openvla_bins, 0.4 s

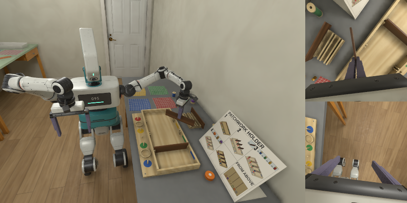R -395 152 790, -7 84 53, -96 9 -27, 128. L 201 113 1154, -7 84 54, -54 42 -73, 5. Base. Camera 803, 7 -84 -53

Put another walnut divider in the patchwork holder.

128 128 128 128 128 128 255 102 139 108 131 87 101 0 128 128 128
